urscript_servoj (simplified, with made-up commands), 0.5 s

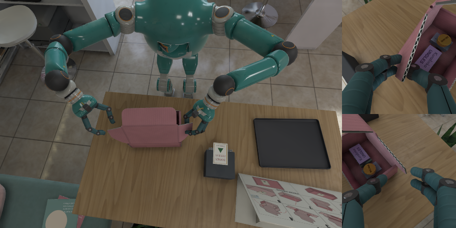R joints 103 81 -44 89 -72 71 -114, 640 -226 187, 42 54 -73, 84 -54 8, 39, tips 0 -29 145, 12 28 147, -12 28 147. L joints 118 75 -68 105 -90 57 -75, 623 102 145, 49 -47 -74, -72 -69 -5, 0, tips 0 9 144, 12 -2 144, -12 -9 145. Torso joints 329. Base. Camera 846 89 891, -36 -8 -93, -8 100 -5
right: servoj([1.7993, 1.4088, -0.7760, 1.5475, -1.2622, 1.2347, -1.9873])
right: rq_move(176)
right: set_thumb([0.000, -0.029, 0.145])
right: set_index([0.012, 0.028, 0.147])
right: set_middle([-0.012, 0.028, 0.147])
left: servoj([2.0661, 1.3009, -1.1900, 1.8362, -1.5695, 0.9876, -1.3116])
left: rq_move(255)
left: set_thumb([0.000, 0.009, 0.144])
left: set_index([0.012, -0.002, 0.144])
left: set_middle([-0.012, -0.009, 0.145])
set_torso([0.329])
set_base([0.000, 0.000, 0.0000])

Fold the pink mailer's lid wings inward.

right: servoj([1.7945, 1.3842, -0.7850, 1.5412, -1.2828, 1.2168, -1.9812])
right: rq_move(194)
right: set_thumb([0.000, -0.024, 0.145])
right: set_index([0.012, 0.023, 0.147])
right: set_middle([-0.012, 0.023, 0.147])
left: servoj([2.0638, 1.3008, -1.1908, 1.8361, -1.5702, 0.9849, -1.3120])
left: set_thumb([0.000, -0.012, 0.132])
left: set_index([0.012, 0.016, 0.133])
left: set_middle([-0.012, 0.003, 0.140])
